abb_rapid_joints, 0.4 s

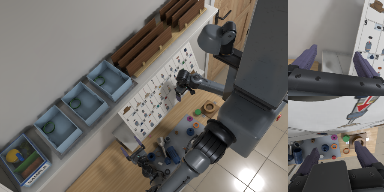R joints 7 -3 -18 95 -2 -102 20, 451 -108 275, 0 0 -100, 0 -100 0, 94. L joints 16 59 -84 83 65 4 -108, 479 384 317, 98 -19 -1, -19 -98 10, 94. Torso joints 727. Base. Camera -96 538 1694, 45 -28 -85, -72 -67 -16
T_ROB_R: MoveAbsJ [6.7,-2.6,-17.9,94.9,-1.8,-102.1,19.8], vmax, fine, tool0;
T_ROB_R: g_MoveTo 94.0;
T_ROB_L: MoveAbsJ [15.6,58.8,-84.2,82.7,64.9,4.4,-107.6], vmax, fine, tool0;
T_ROB_L: g_MoveTo 94.0;
Set_torso [727.3];
Set_base [0.0,0.0,0.0];

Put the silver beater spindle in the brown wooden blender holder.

T_ROB_L: MoveAbsJ [16.4,58.3,-85.2,79.2,65.0,8.9,-110.6], vmax, fine, tool0;
